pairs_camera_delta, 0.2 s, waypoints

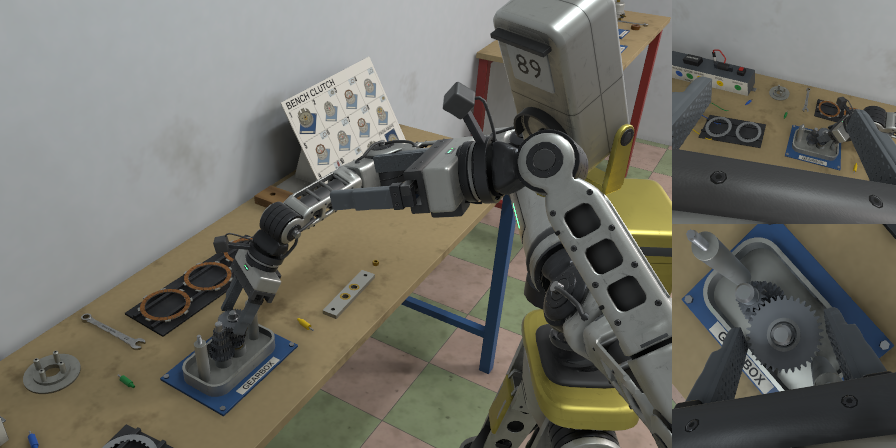R -192 174 1317, -45 85 29, -43 -49 76, 63. L 33 -50 796, -87 4 48, 43 -39 81, 110. Base. Camera 956, -1 -84 -54

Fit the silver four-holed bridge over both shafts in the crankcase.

R: position x=+0 y=-3 z=-2 grip=+6 | L: position x=+0 y=+0 z=+0
